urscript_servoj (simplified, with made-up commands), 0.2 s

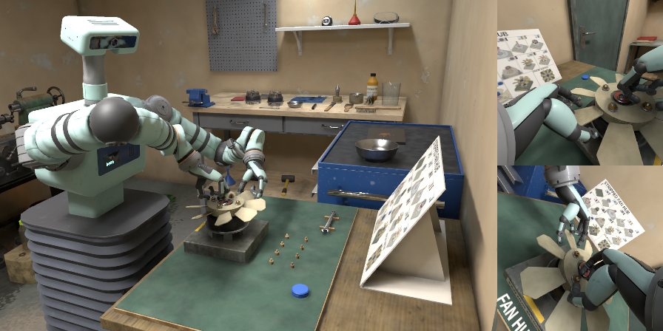R joints 110 42 -94 129 82 -87 132, 395 0 134, 0 0 -100, 97 24 0, 9, tips 14 24 90, 15 55 92, 6 37 59. L joints 38 42 -23 114 92 -78 62, 463 75 120, -26 -59 -76, -92 40 0, 31, tips 13 -9 105, 13 -69 105, 5 -36 63. Torso joints 247. Base. Camera 885 -912 583, -37 87 -32, 93 37 -4
right: servoj([1.9195, 0.7249, -1.6489, 2.2532, 1.4245, -1.5218, 2.3089])
right: rq_move(226)
right: set_thumb([0.014, 0.024, 0.090])
right: set_index([0.015, 0.055, 0.092])
right: set_middle([0.006, 0.037, 0.059])
left: servoj([0.6672, 0.7275, -0.3988, 1.9956, 1.6032, -1.3611, 1.0886])
left: rq_move(156)
left: set_thumb([0.013, -0.009, 0.105])
left: set_index([0.013, -0.069, 0.105])
left: set_middle([0.005, -0.036, 0.063])
set_torso([0.247])
set_base([0.000, 0.000, 0.0000])

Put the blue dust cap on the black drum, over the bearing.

right: servoj([1.9366, 0.7329, -1.6385, 2.2551, 1.4490, -1.5214, 2.3002])
right: rq_move(225)
right: set_middle([0.005, 0.037, 0.061])
left: set_thumb([0.013, -0.008, 0.105])
left: set_index([0.013, -0.070, 0.105])
set_base([0.000, 0.000, 0.0002])
